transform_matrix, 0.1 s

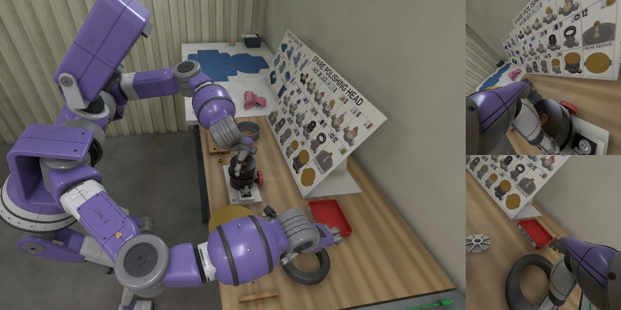R 647 -367 55, -1 3 -100, 94 34 0, 96, tips 15 -35 108, 21 128 108, 4 129 110, -12 129 106. L 534 -56 103, 1 0 -100, -57 -82 -1, 81, tips 15 1 125, 22 -95 125, 4 -95 125, -12 -89 122. Base. Camera 369 -699 703, 15 75 -65, 98 -17 3
right matrix: -0.338 0.941 -0.014 0.647 0.940 0.339 0.030 -0.367 0.033 -0.003 -0.999 0.055; gripper: 0.096; thumb: 0.015 -0.035 0.108; index: 0.021 0.128 0.108; middle: 0.004 0.129 0.110; ring: -0.012 0.129 0.106
left matrix: 0.819 -0.573 0.008 0.534 -0.573 -0.819 0.002 -0.056 0.006 -0.006 -1.000 0.103; gripper: 0.081; thumb: 0.015 0.001 0.125; index: 0.022 -0.095 0.125; middle: 0.004 -0.095 0.125; ring: -0.012 -0.089 0.122
base: 0.000 0.000 0.000

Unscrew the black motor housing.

right matrix: -0.338 0.941 -0.014 0.647 0.940 0.339 0.031 -0.366 0.034 -0.003 -0.999 0.055; thumb: 0.015 -0.035 0.107; middle: 0.004 0.128 0.110; ring: -0.012 0.129 0.107
left matrix: 0.947 -0.322 -0.003 0.533 -0.322 -0.947 -0.003 -0.055 -0.001 0.003 -1.000 0.103; gripper: 0.083; thumb: 0.015 0.002 0.125; index: 0.022 -0.096 0.125; middle: 0.004 -0.097 0.125; ring: -0.012 -0.090 0.122
